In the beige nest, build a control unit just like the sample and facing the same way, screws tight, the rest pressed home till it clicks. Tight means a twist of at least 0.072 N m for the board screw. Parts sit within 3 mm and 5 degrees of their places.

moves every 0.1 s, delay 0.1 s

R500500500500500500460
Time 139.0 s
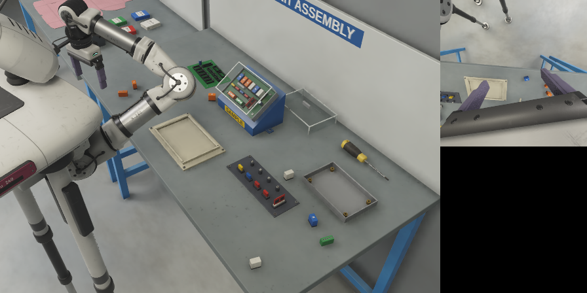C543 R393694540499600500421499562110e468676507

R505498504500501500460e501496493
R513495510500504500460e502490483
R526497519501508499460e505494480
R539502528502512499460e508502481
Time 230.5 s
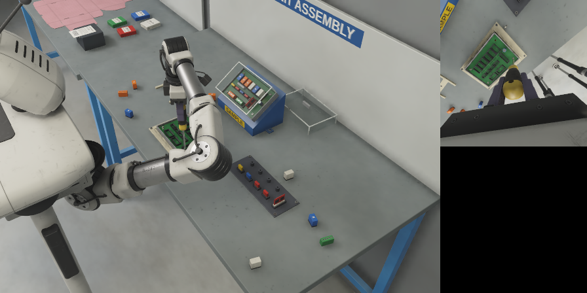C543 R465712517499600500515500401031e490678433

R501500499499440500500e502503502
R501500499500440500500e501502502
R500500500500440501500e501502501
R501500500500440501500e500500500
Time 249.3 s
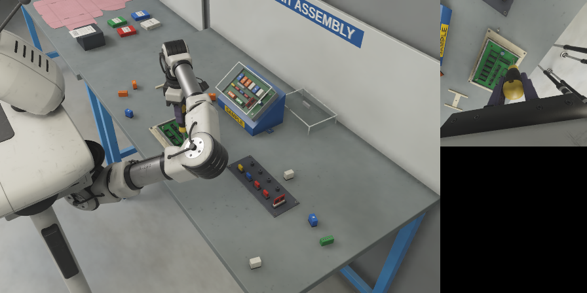C543 R465714517499600500469500405031e488674431

R500492499499467500500
R500492499499445500500e510519511
R500496499500441500500e511523511
R500499499500440501500e507515506
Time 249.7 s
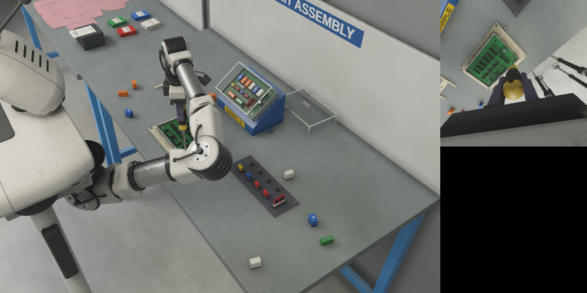C543 R465712517499600500514500401031e490678434

R501500499499440501500e501502502
R501500499499440500500e499497499
R500500500500440500500e500500499
R501500500500440500500e500500499
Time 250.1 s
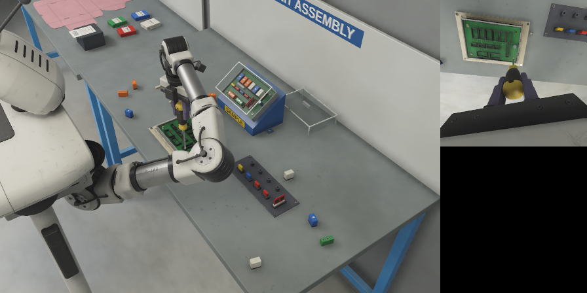C543 R466712517500600499586500449031e492682435

R501500500500440501500e500500499
R501500500500440501500e501503500
R501500500500439501500e501502500
R501500500500439500500e499497498
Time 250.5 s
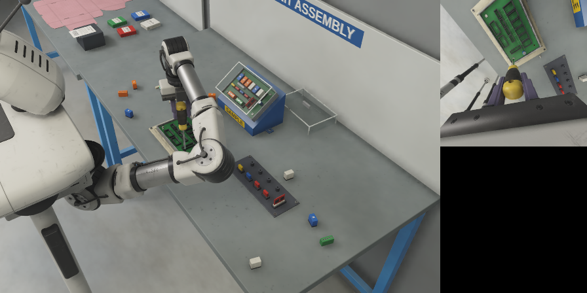C543 R466712517500600499593500536031e492682435

R501500500500440500500e498496498
R501500501500440500500e501503500
R501501501499440501500e501502501
R500502501499440501500e499497499
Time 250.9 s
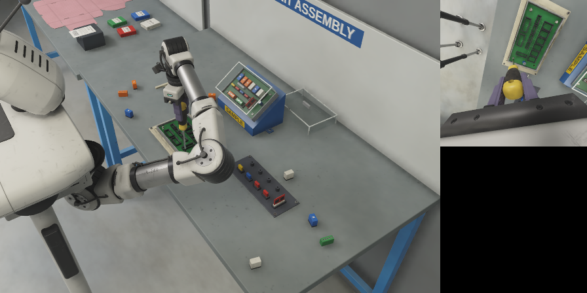C543 R466712517501600500530500595031e492682435

R500502501500440500500e499498498
R500502501500440500500e501502501
R499502501500440500500e501503501
R499504501499439501500e500500500
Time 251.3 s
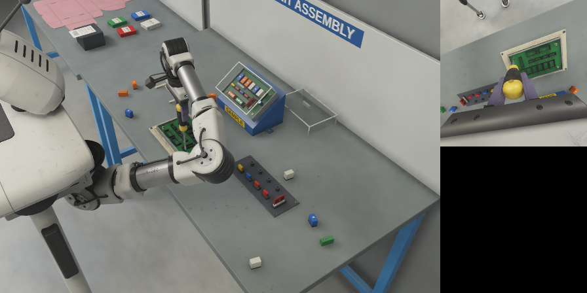C543 R466713517500600500444500583031e492682435

R499506501499443500500e502505502
R499504501500465500500e503507502
R500502500500487500500
hold
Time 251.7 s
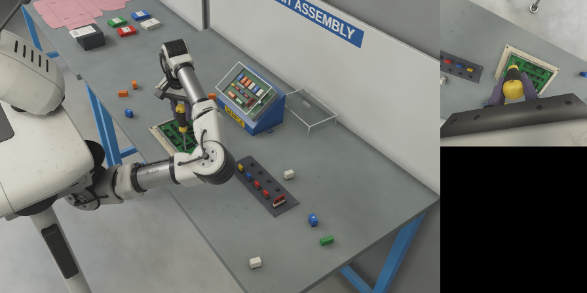C543 R466714518500600501405500532031e493684435

hold
R500502500500526500500
R501503499500551500500
R501503499500560500500e485470487
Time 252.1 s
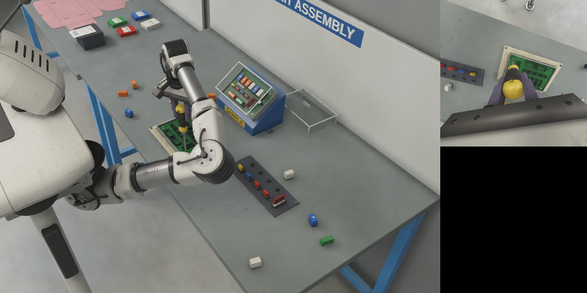C543 R466714518500600501416500554031e492682435

R501503499500560500500e488478491
R500503499500553500500e495491496
R500503499500545500500e502503501
R500503499500542500500e501501500
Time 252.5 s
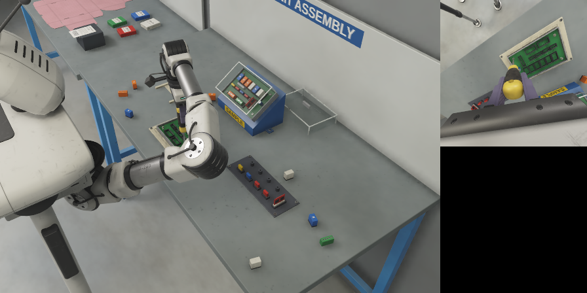C543 R466714517501600500480500598031e488674431

R500503499500541500500e501503501
R500503499500541500500e499500499
R500503499500541500500e501503501
R499503499500541500500e500499500
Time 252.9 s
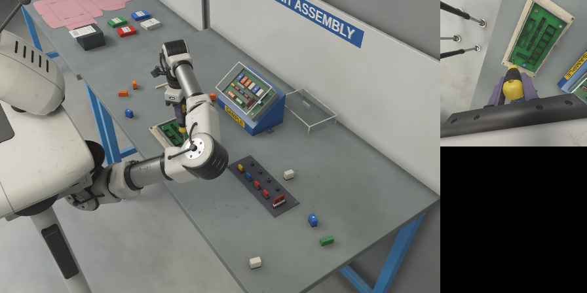C543 R466714517501600500539500592031e488674431

R499503499500541500500e502503501
R499503499500541500500
R500503500500541500500e499498499
R499503500500541500500e500501500
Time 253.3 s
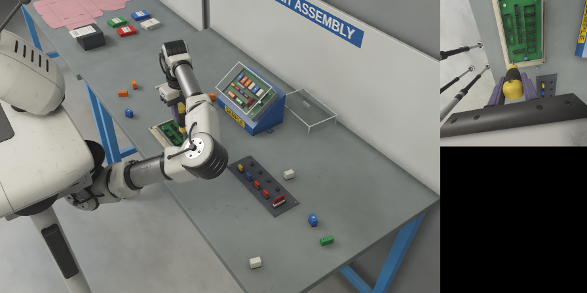C543 R466714517501600500584500555031e488674431

R499503500500541500500e503506502
R499503500500541500500e501502500
R500503500500540500500e503504501
R500503500500531500500
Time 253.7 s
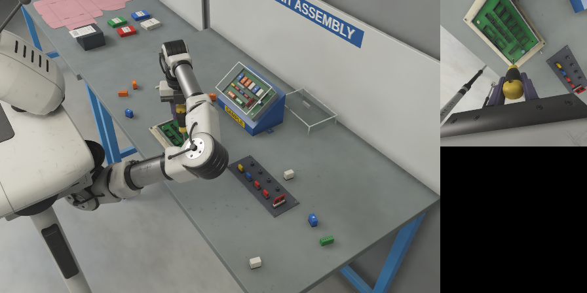C543 R466714517500600499600500500031e488674431

R500503500500521500500e499499499
R500500500500496500500e501502500
hold
hold
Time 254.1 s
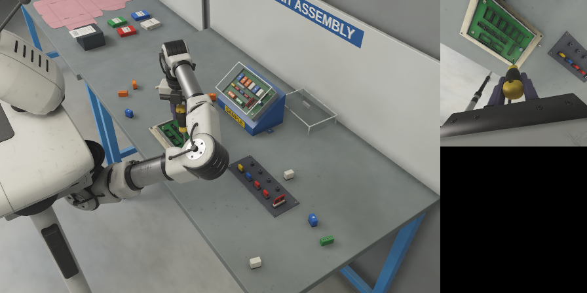C543 R466714517500600499599500488031e488675431

R500500500500501500500
hold
R500500500500501500500
R500500500500505500500
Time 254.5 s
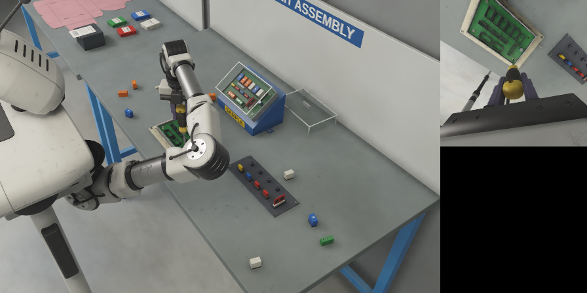C543 R466714517500600499599500487031e488675431

R500499500500508500500
R500497500
R500495500
R500492500
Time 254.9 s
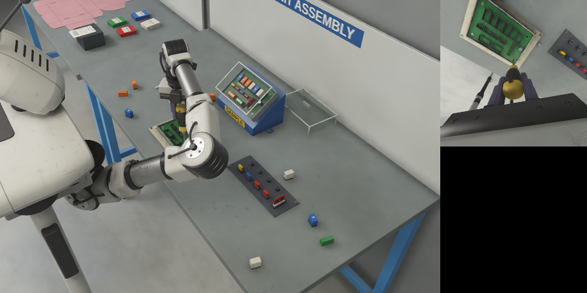C543 R466714517500600499598500480031e488674431

R500491501500498500500
R498491504500490500500
R496493507500480500500
R493494512500468500500
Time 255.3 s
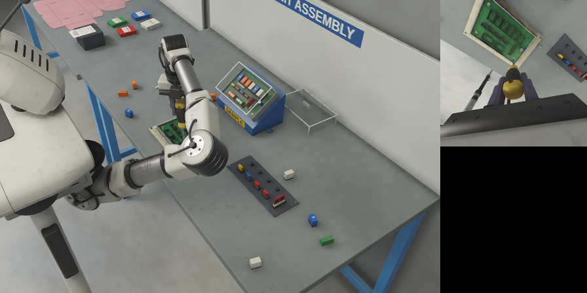C543 R465710518500600499600500490031e488673432

R490495516500458500500
R489496518500452500500
R489497518500450500500e506512530
R489497518500450500500e501503524
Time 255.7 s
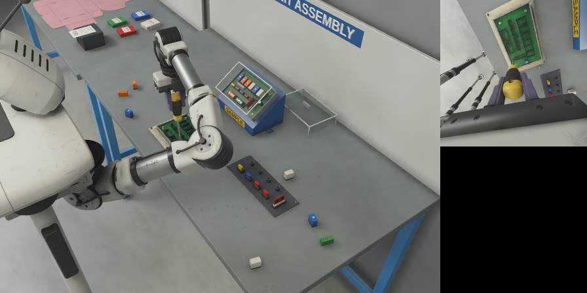C543 R461708524500600500586500552031e491679443

R489497519500451500500e500503524
R489497519500451500500e497497522
R489497519499450500500e497498523
R488496518500450500500e495495520
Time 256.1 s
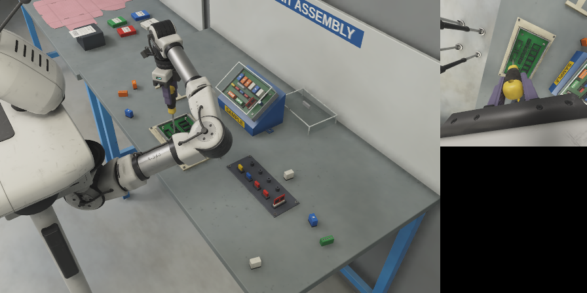C543 R456707532501600500529500596031e491679454

R488497518500450500500e496500522
R489497518500451500500e495498521
R489497519500451500500e495499522
R489498519500450500500e496505524
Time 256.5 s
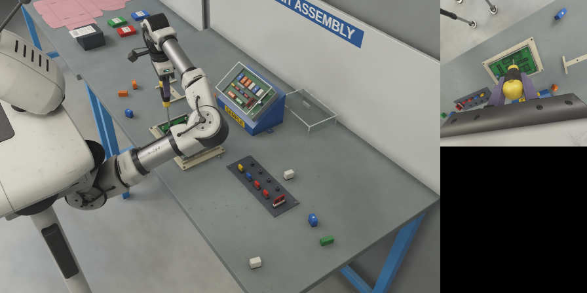C543 R451706540501600500456500590031e489679463

R488499518500450500500e494500521
R489501519500450500500e494501521
R489502518500452500500e493499519
R490505515499457500500e494499515
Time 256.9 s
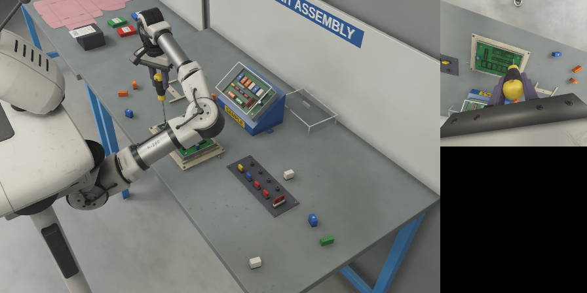C543 R446705548500600501407500536031e487679472

R492506511500465500500e496503513
R496507507500479500500
R498507504500490500500
hold
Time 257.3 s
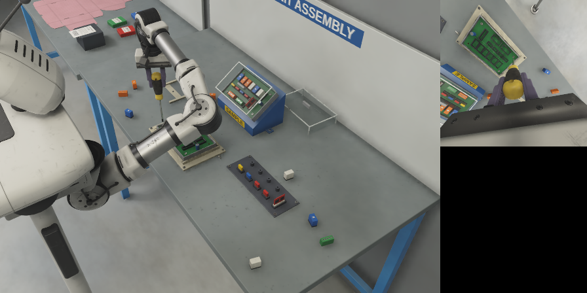C543 R443708553500600500400500494031e485681478

R500501500
hold
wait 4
R499499499
hold
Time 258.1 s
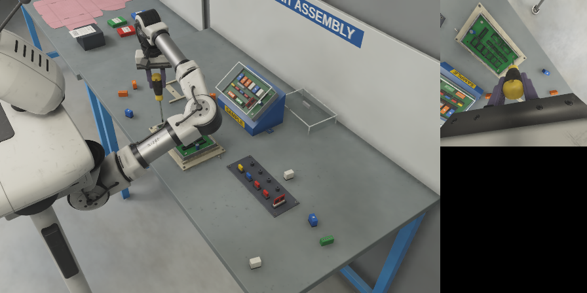C543 R443709553500600501400500493031e485681478

hold
hold
R501506498500502500500
R501511496500505500500
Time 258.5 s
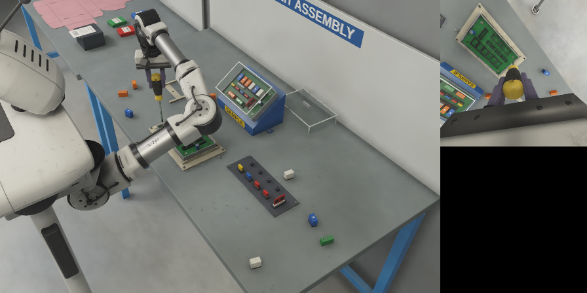C543 R443709553500600501400500493031e485681478

R501511497500505500500
R500508499500507500500
R501505499500523500500
R501503499500541500500
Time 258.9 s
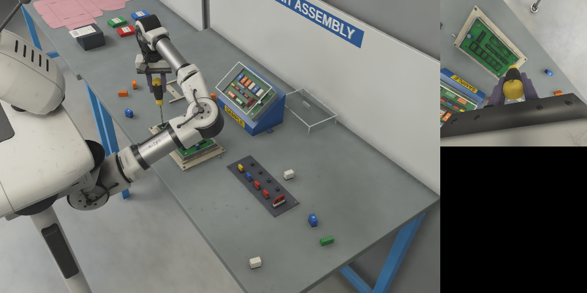C543 R443713552500600501400500501031e487683477

R501503498500552500500
R501504498499558500500
R501504498499560500500
R500504498499560500500e496489496
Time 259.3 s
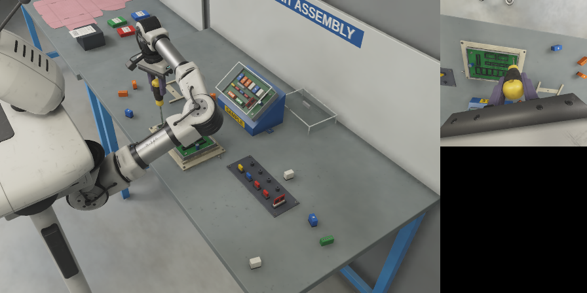C543 R444713551500600502426499567031e485676473

R500504498499560500500e500501501
R500503498499560500500e500500500
R499503498499560501500e500501500
R499503498499560500500e501504502
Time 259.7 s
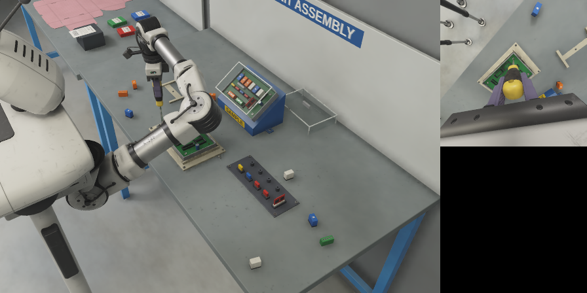C543 R444714551500600501506499600031e484673471

R498503498499560500500e500501501
R498503498499560501500e501502502
R498503499499560501500e500499500
R498503500499560501500e500501502
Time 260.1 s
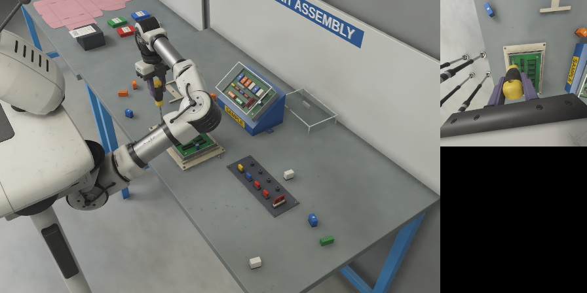C543 R443714550501600501582499558031e484673471

R498503500499560501500e502506504
R498503500500560501500e500502502
R498503501500560501500e500502502
R498503501500560501500e501505504
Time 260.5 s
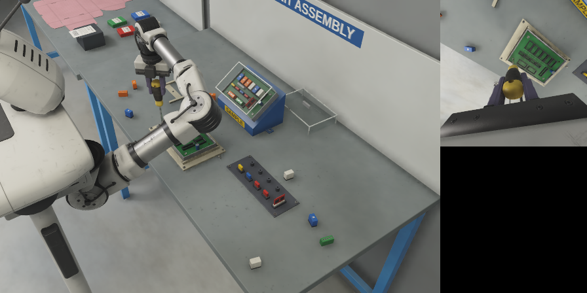C543 R443714550500600500596500472031e484673472

R499503502500560501500e500502503
R500503502500561501500e501503503
R500503502500561500500e500500501
R500502502500552500500e501504503
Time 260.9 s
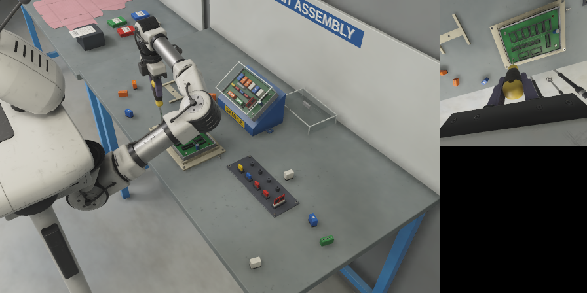C543 R442714551500600500538500407031e484674472

R500497500500510500500
R500492499499465500500
R500492499499444500500
R499496499500440500500
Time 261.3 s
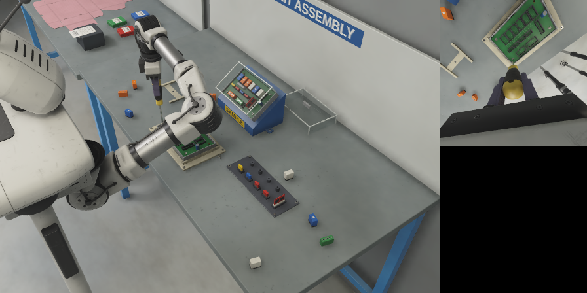C543 R442712551500600500521500402031e485677474

R500500499500440500500e503511504
R501500499499440500500e501504501
R501499498499440500500e500498498
R501500499500440500500e501501499
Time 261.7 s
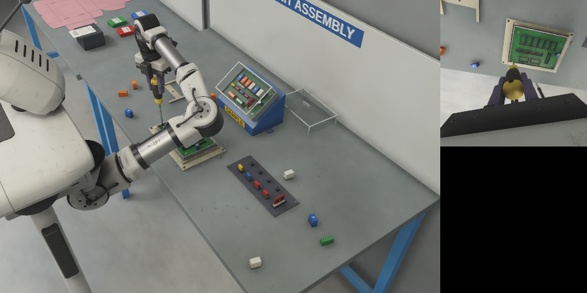C543 R443712550500600500589500455031e486682477

R502500499500440500500e501499497
R501500500499440501500e500499499
R501499500499440500500e500499499
R501500500500440500500e500498498
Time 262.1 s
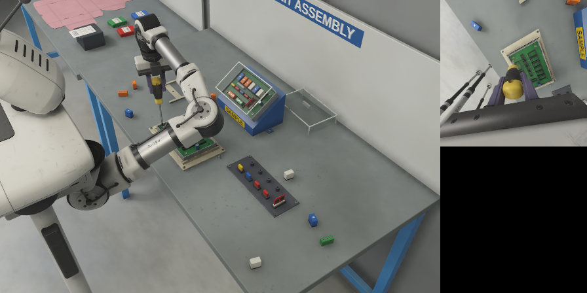C543 R443711550500600500591500542031e486681476

R502500501500440500500e500500500
R502500501499440500500e500501500
R501501501499440500500e500503502
R500501501500440500500e500499499
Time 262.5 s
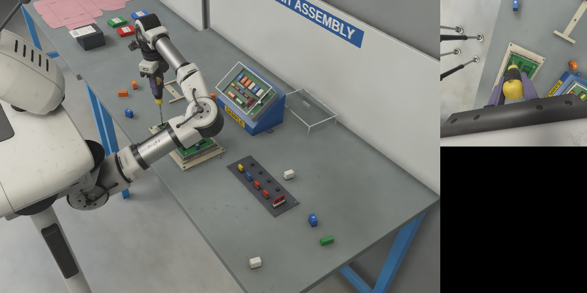C543 R444712550501600500524500597031e486681476

R500501502500439501500e500501501
R500502502499440500500e500499500
R500503502499440500500e500503503
R499502501500440500500e500501501
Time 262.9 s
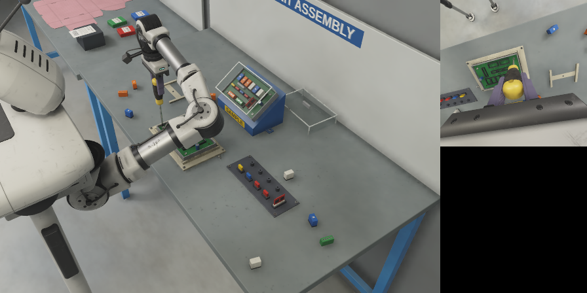C543 R444712551500600500439500579031e486682476

R499504501500440500500e501505502
R499506500499444500500e501502500
R499505500499464500500e500498499
hold
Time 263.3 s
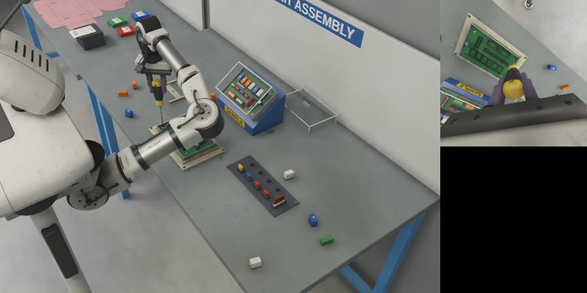C543 R443714552500600501400500504031e487683476

R501503500499498500500
hold
hold
R500503500500525499500
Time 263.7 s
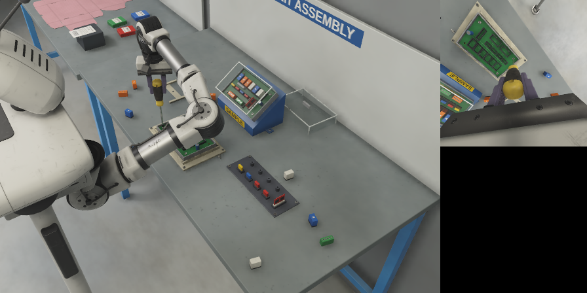C543 R443714552499600501400499492031e487682476

R501503499500550499500
R501503499500561500500
R501503499499562500500
R501503498499561500500e496489495
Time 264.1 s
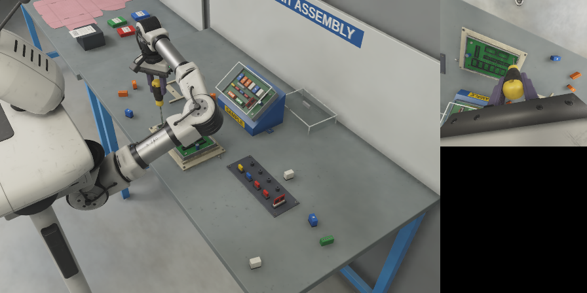C543 R444714552500600501412499548031e485677473

R501503498500561500500e500499498
R500503497499562500500e500499499
R499503498499562500500e500500500
R499503498499561500500e499498499
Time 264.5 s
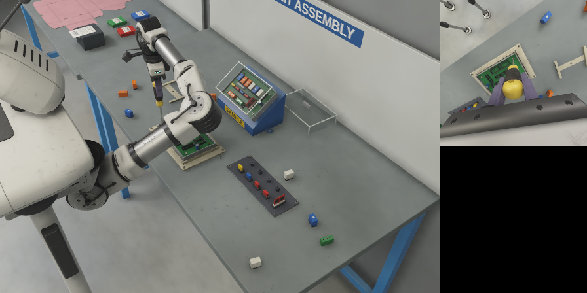C543 R444714551500600501483499599031e484674472

R499503498499561501500e500501500
R498503498500562501500e502506502
R498503498499562500500e501502501
R498503499499561501500e501502502
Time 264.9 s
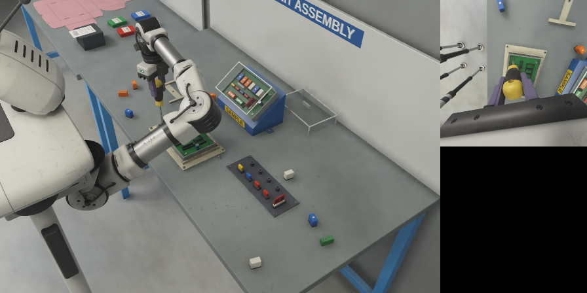C543 R443714550501600501566499575031e484674471

R498503500500561501500e500500501
R498503500500562501500e500501501
R498503501500562501500e501505503
R498503501500561501500e500502502
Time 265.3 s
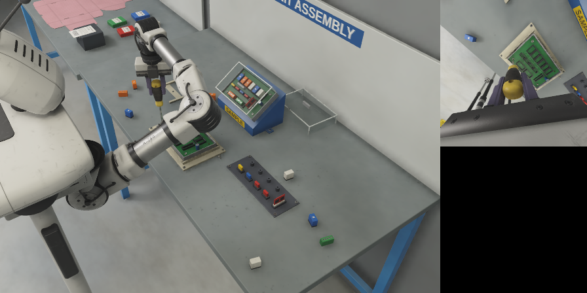C543 R443714550501600500600499495031e484673471

R498503501500561501500e500502502
R499503502500562501500e502506503
R499503502500562501500e501502502
R500503502500562501500e501502502
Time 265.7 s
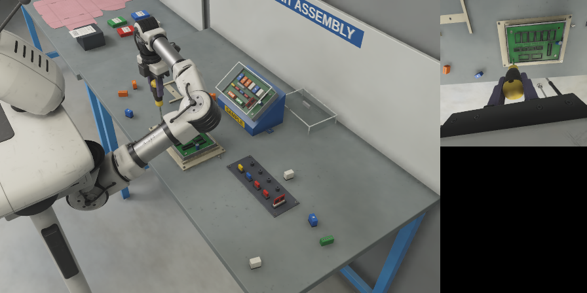C543 R442714551500600500558500419031e484674472

R500502501500553500500e499498500
R500497501500511500500
R499492499500467500500
R499492499500445500500
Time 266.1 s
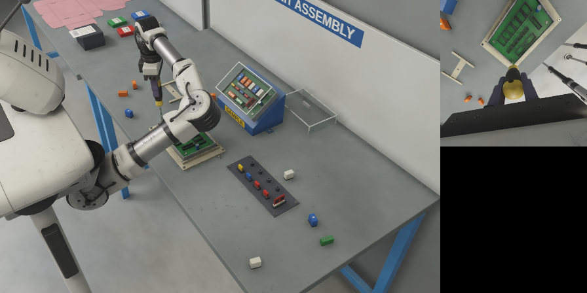C543 R442714551500600500503500400031e484674473

R500496498499441500500
R501499499499440500500
R501500499499440500500e502506502
R501500499500440500500e501501499
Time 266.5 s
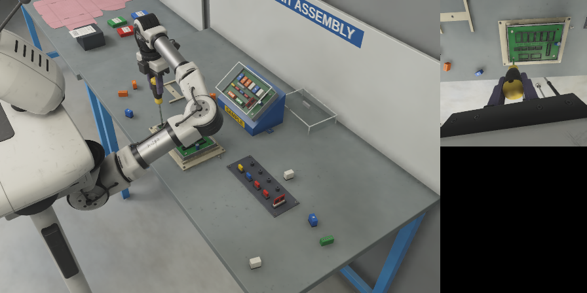C543 R442711551500600500577500436031e486681477

R501499498500440500500e500498497
R502500499500440500500e501500497
R502500500499440500500e500499499
R501500500499440500500e501501499
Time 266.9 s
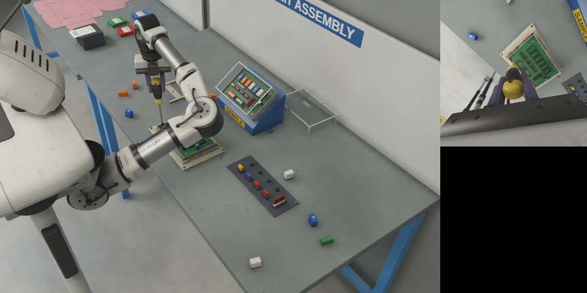C543 R443711550500600500598500520031e486681476

R501500501499440500500e500502502
R501500501500439500500e500499499
R501500501500439501500e500500500
R501500501499440500500e500498499
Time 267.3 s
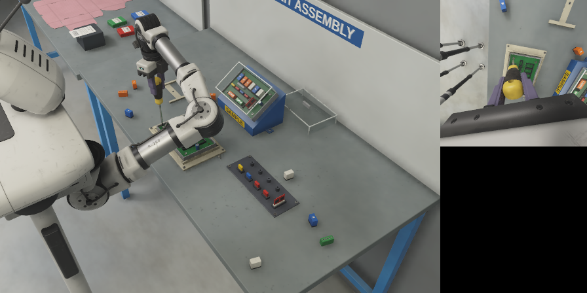C543 R443712551501600500545500589031e486681476

R501501502499440500500e500503503
R500502502499440500500e500501500
R500503501500440500500e500501500
R500502501500440500500e500499499
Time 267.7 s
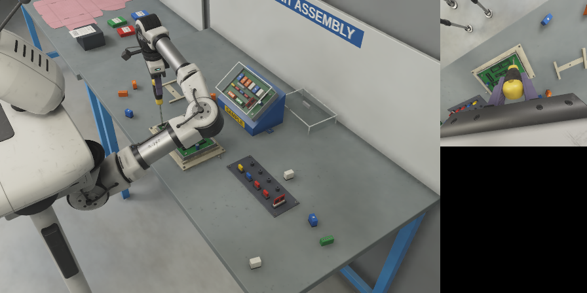C543 R444712551500600500458500591031e486682476

R499502501499440500500e501503502
R499504501499440500500e501503501
R499506501500443500500e502508503
R499504501500464500500
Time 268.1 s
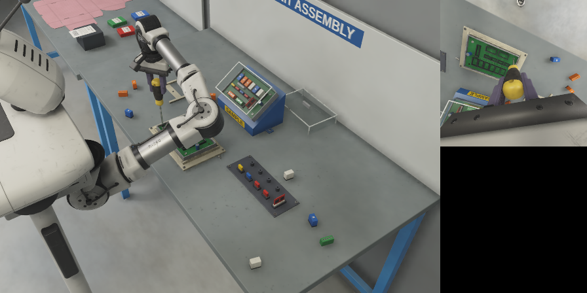C543 R443713552500600500403500524031e487683477

hold
R500502500
hold
R500502500500504500500
